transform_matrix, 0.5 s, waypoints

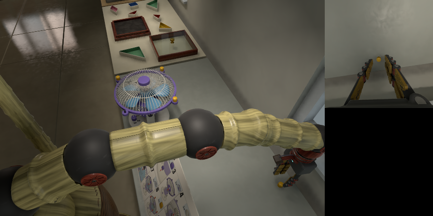R 817 259 845, 2 1 -100, -23 97 0, 40. Base. Camera 415 -142 1684, -10 66 -75, 99 9 -5
matrix: -0.974 -0.226 0.017 0.817 -0.226 0.974 0.006 0.259 -0.017 0.002 -1.000 0.845; gripper: 0.040
base: 0.000 0.000 0.000

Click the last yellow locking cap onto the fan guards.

matrix: -0.964 -0.266 0.031 0.828 -0.266 0.964 0.003 0.262 -0.031 -0.006 -1.000 0.828
